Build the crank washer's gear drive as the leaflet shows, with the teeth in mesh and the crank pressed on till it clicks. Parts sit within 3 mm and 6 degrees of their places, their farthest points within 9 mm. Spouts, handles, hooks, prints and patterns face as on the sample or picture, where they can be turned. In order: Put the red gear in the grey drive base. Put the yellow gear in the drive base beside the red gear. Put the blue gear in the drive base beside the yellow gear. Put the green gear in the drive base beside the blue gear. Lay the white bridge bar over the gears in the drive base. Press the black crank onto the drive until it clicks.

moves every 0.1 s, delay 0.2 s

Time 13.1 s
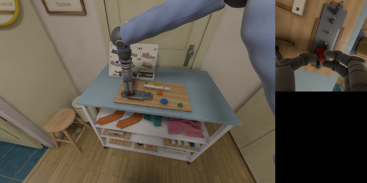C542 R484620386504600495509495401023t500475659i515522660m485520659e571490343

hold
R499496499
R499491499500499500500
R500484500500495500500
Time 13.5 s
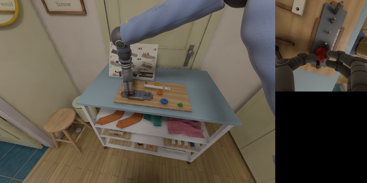C542 R484619386504600495509495401028t500474659i515524660m485524660e571490343

R503478501501488500500
R508475503501483500500e502478487
R513477506500482501500e505480487
R518483509500482501500
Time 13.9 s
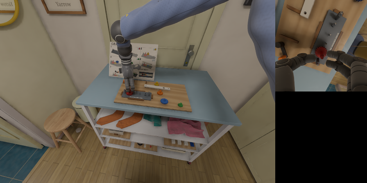C542 R486611387505600497525496403028t500474659i515525660m485524660e572482339

R523488511500482500500
R526491513500481500500
R527495514501481501500
R530499515501482501500
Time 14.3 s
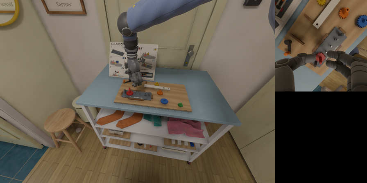C542 R496605392504600498551496414028t500474659i515525660m485524660e577476334

R533501515500482501500
R534504516500482500500
R534506517501482500500e512498496
R532508516501481501500
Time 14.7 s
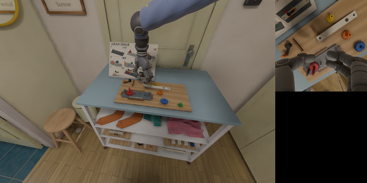C542 R511606399503600499573497432028t500474659i515525660m485524660e584475331

R531509515500481501500e519511503
R530511514500482500500e522518507
R528512513500482500500e523522508
R524511512500482500500e521521507
